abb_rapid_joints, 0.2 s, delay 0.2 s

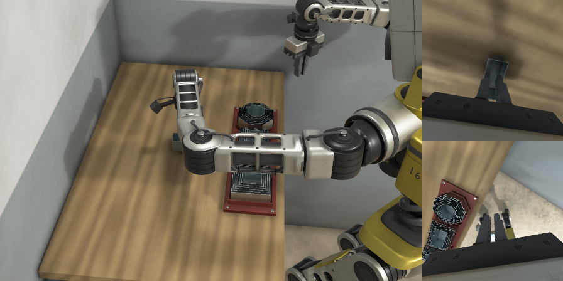R joints 94 21 -80 90 -86 101 -110, 448 -50 153, 0 0 -100, 0 -100 0, 9. L joints 84 53 -88 84 -93 86 -97, 502 320 35, 0 -1 -100, 79 -61 1, 13. Torso joints 376. Base. Camera -443 925 1065, 59 -43 -68, -58 -81 1
T_ROB_R: MoveAbsJ [93.9,20.8,-79.7,90.4,-86.2,101.4,-109.9], vmax, fine, tool0;
T_ROB_R: g_MoveTo 8.6;
T_ROB_L: MoveAbsJ [84.2,53.3,-88.2,83.5,-93.0,86.4,-97.3], vmax, fine, tool0;
T_ROB_L: g_MoveTo 13.4;
Set_torso [376.3];
Set_base [0.0,0.0,0.0];

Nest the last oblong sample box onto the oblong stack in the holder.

T_ROB_R: MoveAbsJ [93.9,20.8,-79.7,90.5,-86.2,101.3,-109.9], vmax, fine, tool0;
T_ROB_R: g_MoveTo 9.3;
T_ROB_L: MoveAbsJ [87.3,53.9,-86.9,85.5,-92.0,90.4,-94.5], vmax, fine, tool0;
T_ROB_L: g_MoveTo 24.0;
